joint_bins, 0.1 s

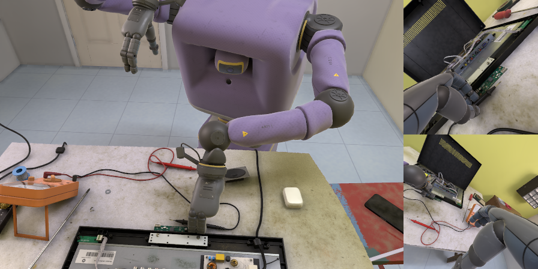R joints 125 32 -74 114 -102 102 -102, 526 -108 270, 0 0 -100, 100 0 0, 83, tips 17 -11 104, 26 92 107, 7 92 107. L joints 96 23 -86 75 43 -75 75, 730 161 16, 3 2 -100, -95 -31 -4, 6, tips 17 -29 106, 26 -51 106, 7 -51 106. Torso joints 160. Camera 1064 341 610, -67 -35 -65, -47 88 0

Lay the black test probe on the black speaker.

128 128 128 128 128 128 128 255 128 128 128 128 128 128 128 128 128 128 128 128 128 128 128 128 11 128 128 128 128 130 128 128 128 128 128
